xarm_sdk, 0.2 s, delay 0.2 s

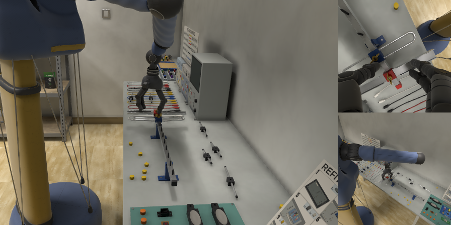R 345 -481 123, -2 0 -100, -36 93 1, 78, tips 0 -50 176, 15 50 178, -15 50 178. Base. Camera -588 -1599 676, 64 67 -37, 74 -67 6
arm.set_servo_cartesian([344.9, -481.0, 123.1, 179.5, -1.0, -158.9])
arm.set_gripper_position(433)
arm.move_thumb(0.0, -49.6, 176.5)
arm.move_index(15.2, 50.4, 177.9)
arm.move_middle(-15.2, 50.4, 177.8)
base.move(0.0, 0.0, 0.0)

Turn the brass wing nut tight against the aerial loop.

arm.set_servo_cartesian([346.7, -492.9, 123.0, 179.6, -1.0, -158.8])
arm.set_gripper_position(470)
arm.move_thumb(0.0, -55.8, 176.5)
arm.move_index(15.2, 50.7, 178.5)
arm.move_middle(-15.2, 50.3, 177.9)
